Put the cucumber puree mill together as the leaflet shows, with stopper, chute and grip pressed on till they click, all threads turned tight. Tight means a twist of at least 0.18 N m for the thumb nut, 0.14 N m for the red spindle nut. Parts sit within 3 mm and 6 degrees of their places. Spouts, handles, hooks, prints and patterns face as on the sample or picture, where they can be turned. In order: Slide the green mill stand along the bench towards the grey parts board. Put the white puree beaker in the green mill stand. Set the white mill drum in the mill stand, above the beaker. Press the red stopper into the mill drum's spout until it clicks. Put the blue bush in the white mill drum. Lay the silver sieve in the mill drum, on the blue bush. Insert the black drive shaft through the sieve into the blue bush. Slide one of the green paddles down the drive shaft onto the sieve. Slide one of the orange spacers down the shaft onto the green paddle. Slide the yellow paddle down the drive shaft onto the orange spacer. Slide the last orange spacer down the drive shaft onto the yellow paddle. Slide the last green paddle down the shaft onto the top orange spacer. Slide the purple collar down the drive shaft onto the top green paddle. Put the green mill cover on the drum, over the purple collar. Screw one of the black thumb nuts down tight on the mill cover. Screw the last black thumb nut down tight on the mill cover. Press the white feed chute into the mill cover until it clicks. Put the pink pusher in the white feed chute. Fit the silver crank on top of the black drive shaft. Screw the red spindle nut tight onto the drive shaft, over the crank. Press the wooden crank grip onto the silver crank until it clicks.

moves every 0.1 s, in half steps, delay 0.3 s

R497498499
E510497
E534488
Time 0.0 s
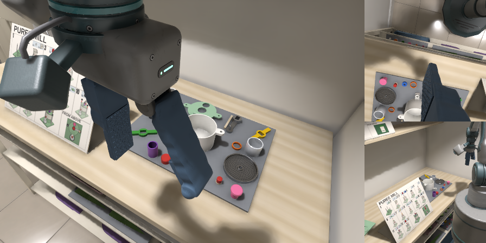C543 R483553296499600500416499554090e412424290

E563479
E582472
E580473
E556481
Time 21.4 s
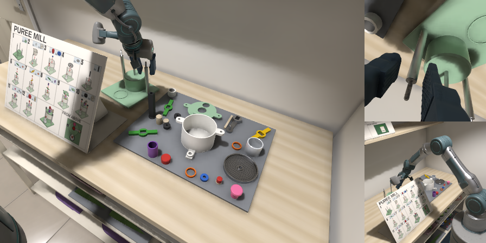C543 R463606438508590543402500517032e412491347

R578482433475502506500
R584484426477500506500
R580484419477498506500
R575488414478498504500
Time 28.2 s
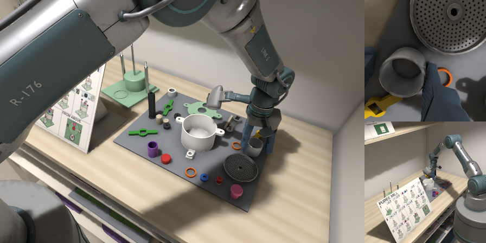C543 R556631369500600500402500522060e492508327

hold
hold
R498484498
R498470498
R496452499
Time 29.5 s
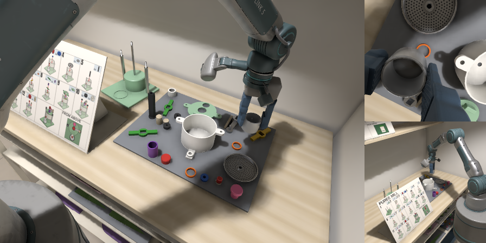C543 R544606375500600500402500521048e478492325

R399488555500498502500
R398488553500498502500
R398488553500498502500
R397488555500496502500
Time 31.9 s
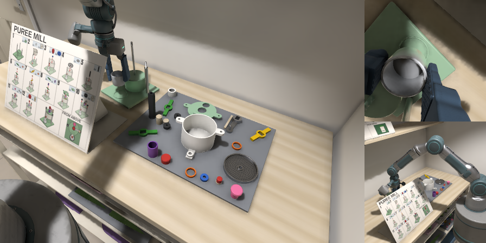C543 R435620435500600500401500514048e427498359

hold
hold
R502496498
hold
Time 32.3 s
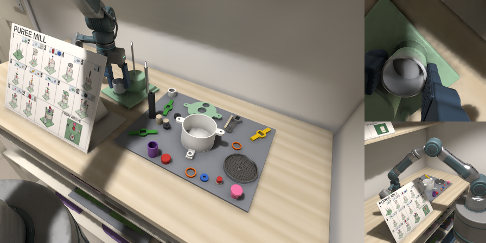C543 R435625435500600500401500513048e427500361

hold
R501496496
R503496496
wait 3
R502504498
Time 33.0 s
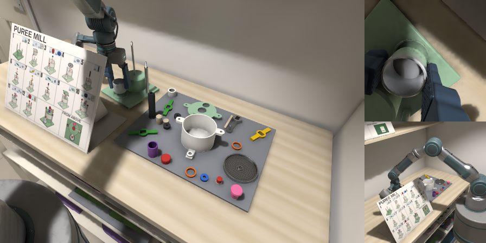C543 R435625435500600500401500513048e427500360

R501510496
R501514496
R501514496
R501512496
R500510498500500500510
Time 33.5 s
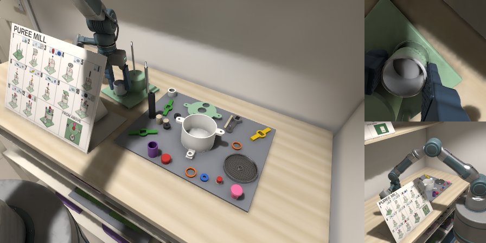C543 R435627435500600500401500513048e427501361

R500504498
hold
hold
hold
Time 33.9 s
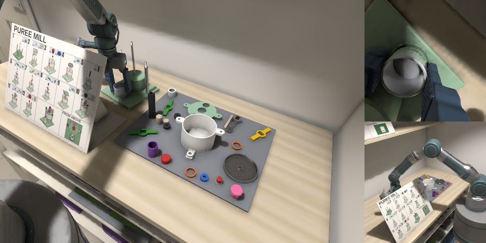C543 R435630435500600500401500513058e427503362

hold
R500488498
R497476496
R497460496
R499446496
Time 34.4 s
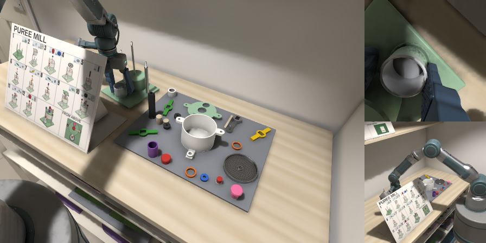C543 R435630435500600500401500513058e427502362

R501426496
R505412493500502500500
R514402486500506500500
R525402476500512500461
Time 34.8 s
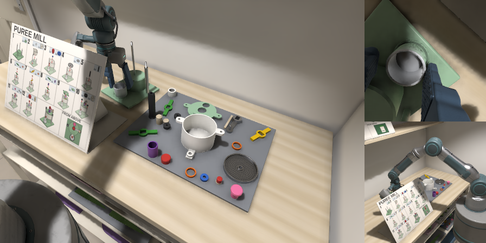C543 R435621435500600500401500513058e427497358

R543412461500518500500
R558428449498524500500
R571452440498530500500
R577476434498534501500
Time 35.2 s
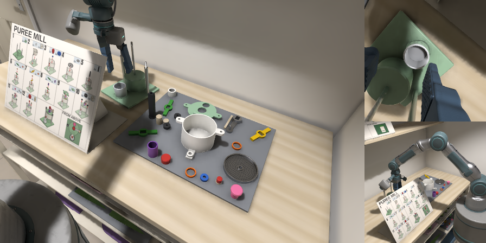C543 R439601432500600501402500519058e428486348

R582496430500536500500
R581508430500536500500
R581514430500536500500
R582516431499536498500
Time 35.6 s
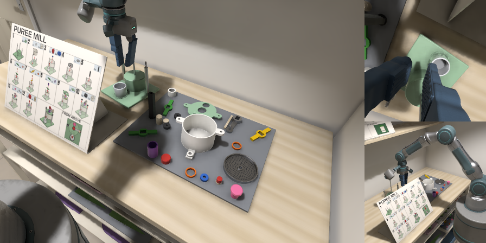C543 R454593419500600500409500541019e435479338

R582516429499534498500
R581516431499534498500
R580516431499534499500
R581516431499536499500
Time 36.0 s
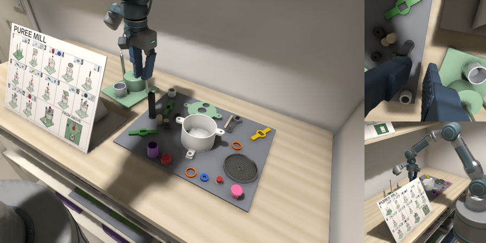C543 R472597405500600500423499564019e442476331

R581516430500536500500
R580518430501534498500
R580518430499534497500
R579516432498536499500
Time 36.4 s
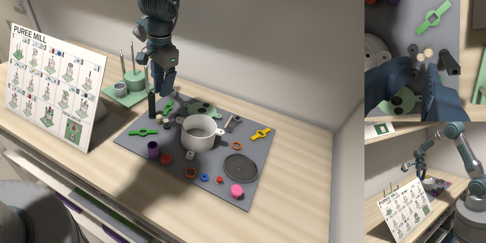C543 R489600390499600500442500582019e450476326

R578516433498536499500
R576518433499532497500
R562526444499526497500
R545534460500520498500
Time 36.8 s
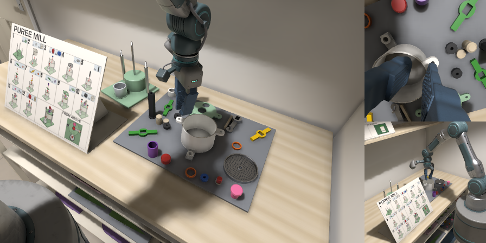C543 R506605376499600501466499594019e459477321

R524534481500512498500
R505528493
R498514498
hold
